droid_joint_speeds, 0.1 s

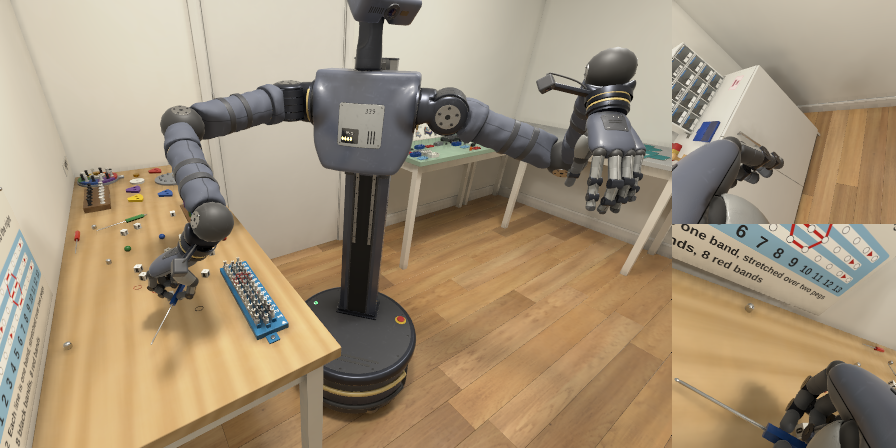R joints 85 31 -109 77 63 -96 129, 590 -289 57, -8 -4 -100, 18 -98 3, 1, tips 17 34 106, 18 56 108, 6 44 67, -10 42 60, -21 41 53. L joints -7 70 48 121 79 -99 16, 390 459 320, 0 0 -100, -100 0 0, 96, tips 15 12 123, 21 -106 124, 4 -106 125, -13 -107 122, -28 -104 102. Torso joints 657. Base. Camera 1032 164 530, -86 -21 -47, -25 97 3

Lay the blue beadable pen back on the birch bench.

[-0.17, -0.21, 0.11, -0.46, 0.05, -0.10, 0.45, 1.00, 0.000, 0.000, 0.000, 0.000, 0.000, 0.000, 0.000, 0.000, 0.000, 0.000, 0.000, 0.000, 0.000, 0.000, 0.000, 0.00, 0.00, 0.00, 0.01, 0.00, 0.00, 0.01, 0.00, 0.000, 0.000, 0.000, 0.000, 0.000, 0.000, 0.000, 0.000, 0.000, 0.000, 0.000, 0.000, 0.000, 0.000, 0.000, 0.003, 0.000, 0.000, 0.00]
